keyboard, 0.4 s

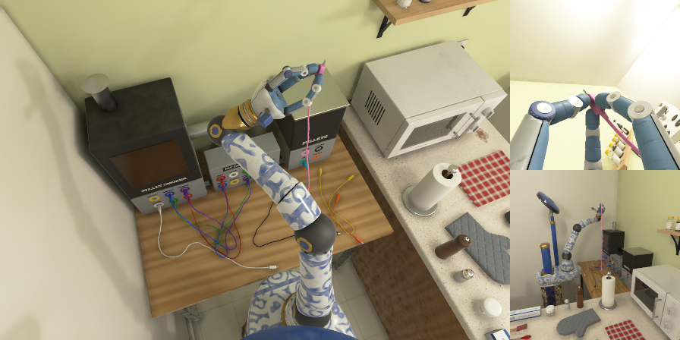R 118 483 502, 82 -56 16, 55 83 10, 10, tips 0 -16 147, 12 2 146, -11 3 146. Base. Camera 1335, -1 87 49, 100 1 0

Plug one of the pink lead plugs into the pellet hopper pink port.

> a40 f4 s4 i1 q7 x10
